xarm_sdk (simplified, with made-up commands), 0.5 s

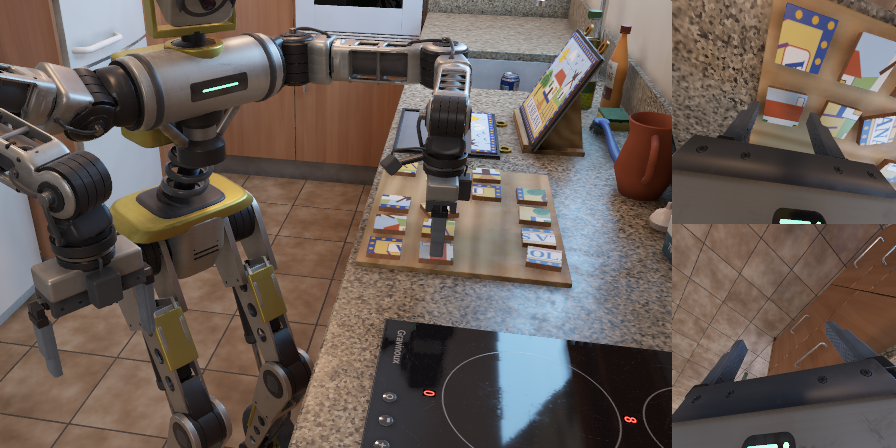R 410 -397 72, 0 0 -100, 0 100 0, 110. L 491 147 45, 0 0 -100, -62 79 0, 67. Base. Camera 1072 -652 584, -63 62 -47, 69 72 1
right.set_servo_cartesian([410.2, -396.6, 71.9, 180.0, 0.0, 180.0])
right.set_gripper_position(850)
left.set_servo_cartesian([490.7, 146.9, 44.5, -179.9, 0.0, -141.9])
left.set_gripper_position(518)
base.move(0.0, 0.0, 0.0)

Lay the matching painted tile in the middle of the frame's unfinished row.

right.set_servo_cartesian([410.2, -396.5, 72.0, 180.0, 0.0, 180.0])
left.set_servo_cartesian([491.4, 147.1, 28.9, -179.9, 0.0, -141.9])
